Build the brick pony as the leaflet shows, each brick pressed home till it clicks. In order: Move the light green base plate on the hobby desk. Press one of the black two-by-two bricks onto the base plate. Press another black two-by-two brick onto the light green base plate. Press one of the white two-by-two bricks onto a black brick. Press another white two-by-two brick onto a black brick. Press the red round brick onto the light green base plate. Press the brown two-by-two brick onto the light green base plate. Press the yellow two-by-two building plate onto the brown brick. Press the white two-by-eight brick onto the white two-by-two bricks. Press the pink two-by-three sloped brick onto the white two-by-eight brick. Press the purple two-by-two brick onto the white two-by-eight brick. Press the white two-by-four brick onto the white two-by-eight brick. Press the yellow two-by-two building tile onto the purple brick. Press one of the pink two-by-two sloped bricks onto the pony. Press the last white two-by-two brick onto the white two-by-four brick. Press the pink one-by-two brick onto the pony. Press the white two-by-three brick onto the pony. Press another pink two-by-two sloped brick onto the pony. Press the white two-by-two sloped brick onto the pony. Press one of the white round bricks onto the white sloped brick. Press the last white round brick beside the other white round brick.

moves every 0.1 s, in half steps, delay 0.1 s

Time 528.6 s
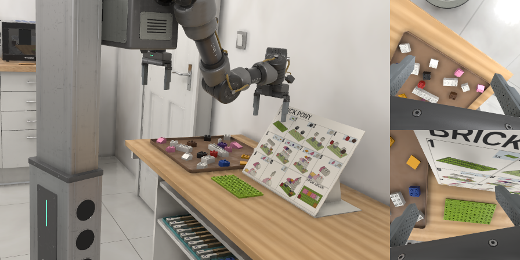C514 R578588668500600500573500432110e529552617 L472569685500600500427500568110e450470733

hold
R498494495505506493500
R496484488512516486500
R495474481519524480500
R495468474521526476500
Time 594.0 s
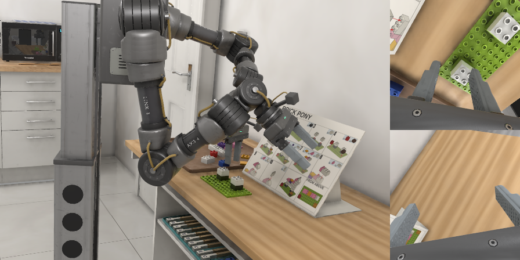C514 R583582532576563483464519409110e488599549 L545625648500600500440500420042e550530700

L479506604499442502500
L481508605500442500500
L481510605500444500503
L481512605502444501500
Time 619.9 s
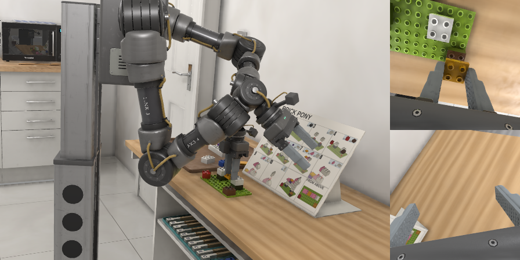C514 R583582532576563483464519409110e488599549 L542628611500600500544500410031e553531665

hold
hold
L500500500
hold
hold
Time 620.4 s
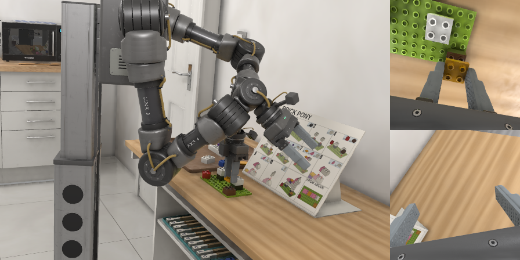C514 R583582532576563483464519409110e488599549 L542630611500600500544500410031e552533664

L500512500500498500500
L498522499
L498526499
L499524502
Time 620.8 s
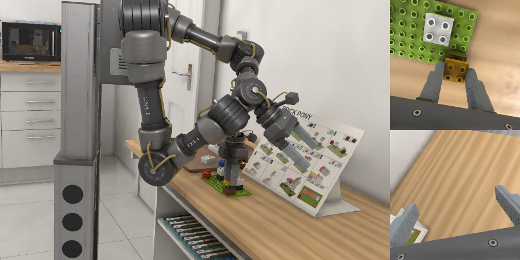C514 R583582532576563483464519409110e488599549 L542632611500600500545500411031e552535664

L500516500
L500510500
L498510499
L500514500
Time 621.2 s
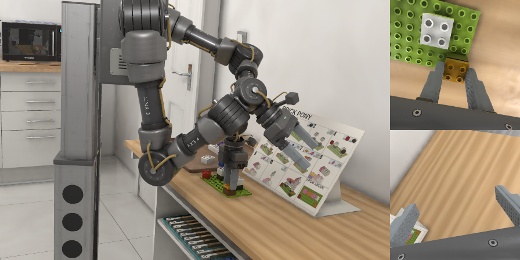C514 R583582532576563483464519409110e488599549 L542636611500600500545500411031e551537664

L500518500
L500518500
hold
hold
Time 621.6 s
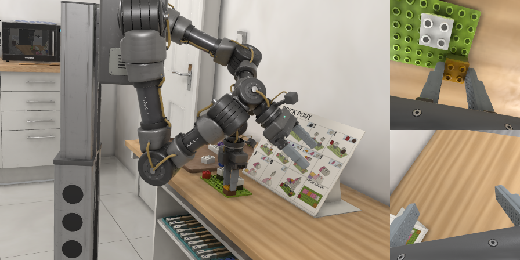C514 R582582532576562483464519409110e488599549 L542636611500600500545500411031e550538664

L500510500
L500504500
L500502500
hold
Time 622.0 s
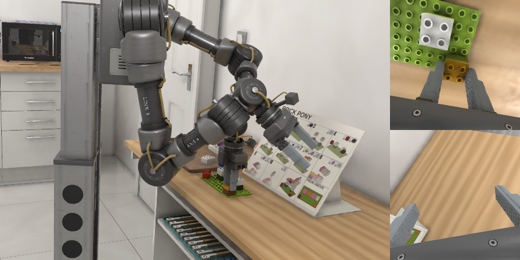C514 R583582532576563483464519409110e488599549 L542636611500600500545500411031e550538664

hold
L500502500500500500510
L500502500500500500508
hold
hold
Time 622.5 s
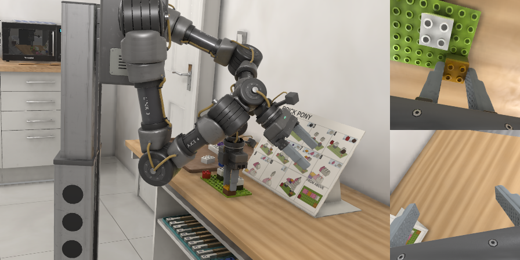C514 R583582532576563483464519409110e488599549 L542637611500600500545500411038e550538664

L500496500
L499480502
L500460504500502500500
L500446522500508500500
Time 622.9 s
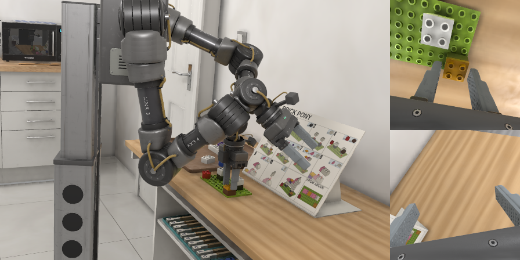C514 R583582532576563483464519409110e488599549 L542634611500600500545500410039e551537664

L498442547500516500500
L498462575500528500500
L496486594500536500500
L497500602499538502500e501478591
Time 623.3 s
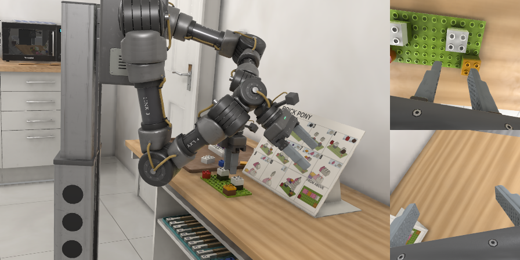C514 R583582532576563483464519409110e488599549 L542625622501600500531500405039e554529673

L495502602499538502497
L497502602502538501497
L494502604502540501500
L496504604500540500500
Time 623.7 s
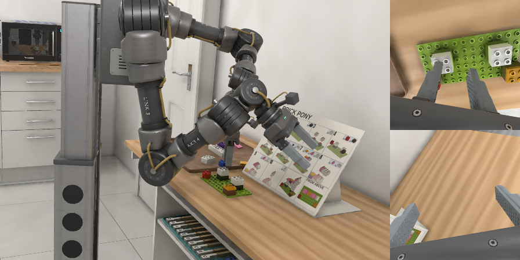C514 R583582532576563483464519409110e488599549 L541625643500600500504500400036e553526692

L497506602500540500500
L497508602500538500500
L497508602500540500500e461482596
L495508602500540500500e449492598
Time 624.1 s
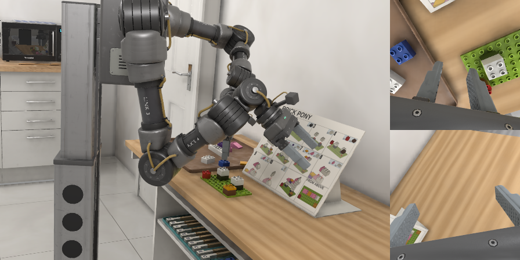C514 R583582532576563483464519409110e488599549 L541626665500600500476500403036e548523713

L495508602500540500500e438502600
L495510602500538500500
L495510602502538501500
L497510602502540501500e429500579
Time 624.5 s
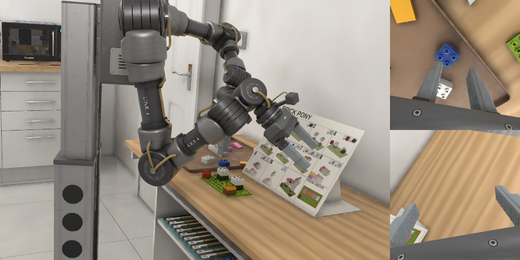C514 R583582532576563483464519409110e488599549 L540628686500600500450500413036e536522733

L498510601500540500500e423500577
L494510604500540500500
L495508602500540500500
L497508602500540500500e429496551
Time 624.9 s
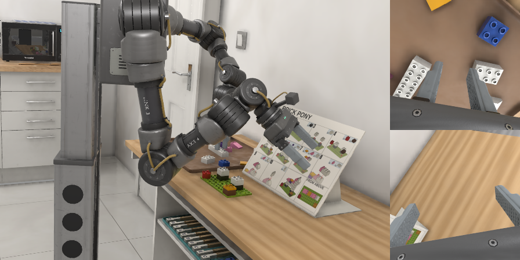C514 R583582532576563483464519409110e488599549 L540630707500600500428500430036e522521748

L497508598500538500500e432498545
L496508585500534500500
L499506566500528500500
L501504546500518500500
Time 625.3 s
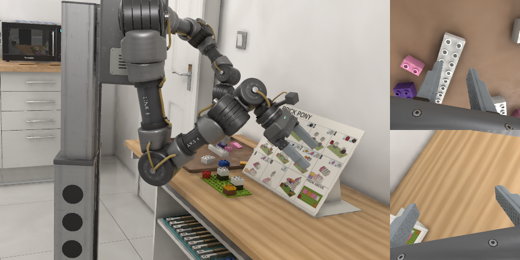C514 R583582532576563483464519409110e488599549 L539632726500600500413500451036e509520757

L499502528500510500500
L499500513
hold
hold
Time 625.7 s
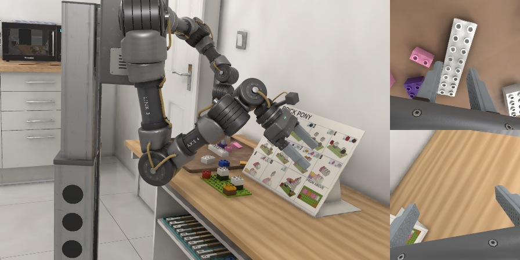C514 R583582532576563483464519409110e488599549 L539632731500600500410500457036e506519759

hold
hold
hold
L501500498
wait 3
L500518500500502500503
L501536503502504501500
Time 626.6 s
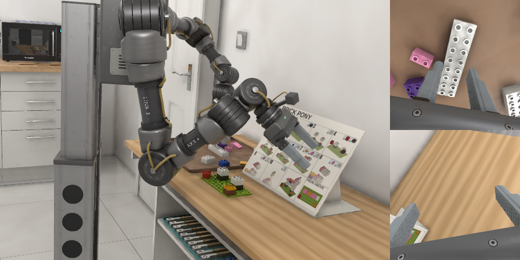C514 R583582532576563483464519409110e488599549 L539632731500600500410500457036e506519759

L501542503
L500534500
L500518500
hold
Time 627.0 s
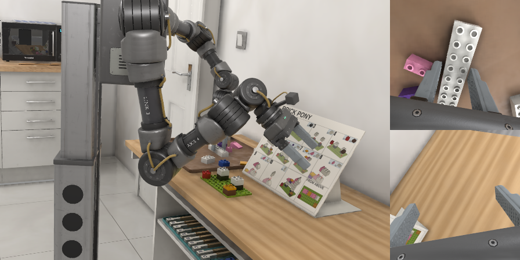C514 R583582532576563483464519409110e488599549 L539640731499600500409500458039e508524757

hold
L498500499501500498461
L500500500
hold
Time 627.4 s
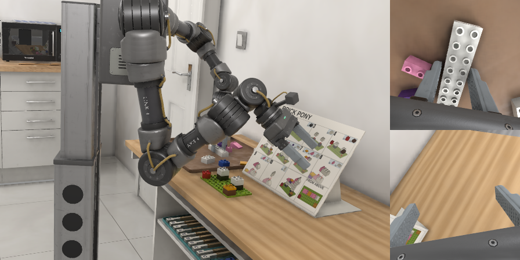C514 R583582532576563483464519409110e488599549 L539640731500600501409500458039e508524757

hold
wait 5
L499498502
hold
hold
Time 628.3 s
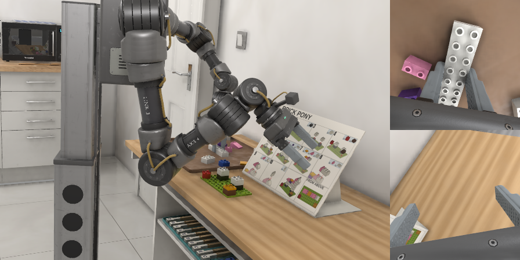C514 R583582532576563483464519409110e488599549 L539640731500600501409501458030e508524757

hold
L500476500
L500450496
L502432473
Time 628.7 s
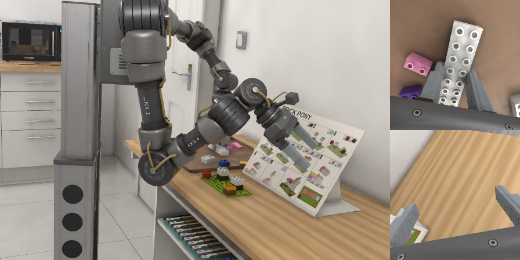C514 R583582532576563483464519409110e488599549 L539637731500600501409501458030e507523757

L503432445
L506450418499500502500e540478482
L507470399
L507484388
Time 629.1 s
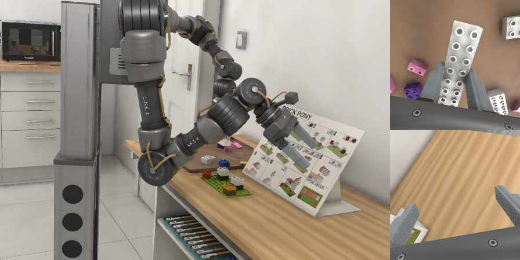C514 R582582532576563483464519409110e488599549 L540625719500600500409501458030e509517757

L507486388500498500500
L507484388
L505484388
L506484386e581504419
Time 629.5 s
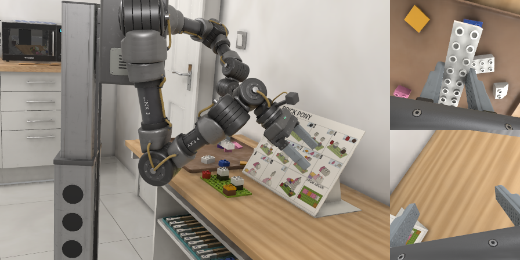C514 R583582532576563483464519409110e488599549 L541622696500600500410500457030e524519746

L508486386e578504409
L507488388500498500500e573506402
L505492388e565510399
L507494388e558512396
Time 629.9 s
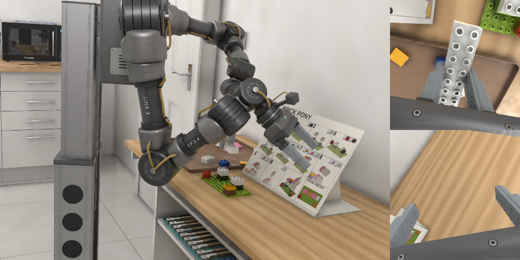C514 R583582532576563483464519409110e488599548 L542620673500600501410500457030e540520728

L507494388e550510393
L507498388e544508388
L506500390500498500500
L506500401
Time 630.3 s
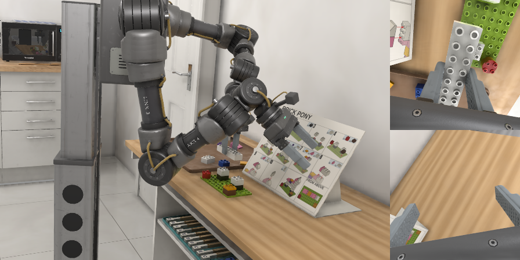C514 R583582532576563483464519409110e488599548 L543619650500600501410500456030e551522705

L504502415
L502510447498500499500
L501520477
L500520494
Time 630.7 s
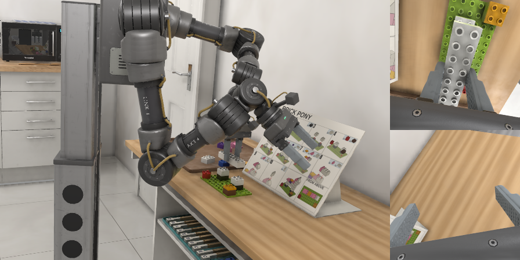C514 R583582532576563483464519409110e488599549 L544620635500600500410500456030e554525689

L500518500
hold
hold
hold
